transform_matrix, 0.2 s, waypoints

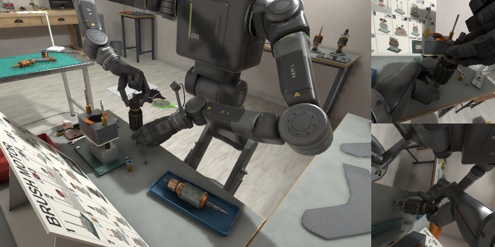R 324 -56 980, 36 59 -73, -83 55 3, 24, tips 15 27 124, 25 67 125, 6 66 125, -10 43 56, -22 42 51. L 322 -34 863, 4 -74 -67, -100 -3 -3, 20, tips 15 -22 124, 15 -70 126, 6 -44 74, -9 -40 66, -21 -39 59. Base. Camera 694 490 1303, -64 -56 -52, -69 72 6
right matrix: -0.419 -0.834 0.358 0.324 -0.594 0.550 0.587 -0.056 -0.687 0.033 -0.726 0.980; gripper: 0.024; thumb: 0.015 0.027 0.124; index: 0.025 0.067 0.125; middle: 0.006 0.066 0.125; ring: -0.010 0.043 0.056; little: -0.022 0.042 0.051
left matrix: -0.005 -0.999 0.040 0.322 -0.676 -0.026 -0.737 -0.034 0.737 -0.030 -0.675 0.863; gripper: 0.020; thumb: 0.015 -0.022 0.124; index: 0.015 -0.070 0.126; middle: 0.006 -0.044 0.074; ring: -0.009 -0.040 0.066; little: -0.021 -0.039 0.059
base: 0.000 0.000 0.000

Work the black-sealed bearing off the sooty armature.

right matrix: -0.420 -0.834 0.358 0.324 -0.598 0.550 0.583 -0.055 -0.683 0.031 -0.730 0.979; gripper: 0.009; thumb: 0.017 0.054 0.115; index: 0.023 0.055 0.122; middle: 0.005 0.053 0.119; ring: -0.011 0.043 0.055; little: -0.021 0.042 0.051
left matrix: -0.005 -0.999 0.039 0.322 -0.676 -0.026 -0.737 -0.034 0.737 -0.030 -0.675 0.863; thumb: 0.015 -0.022 0.125; ring: -0.010 -0.040 0.066
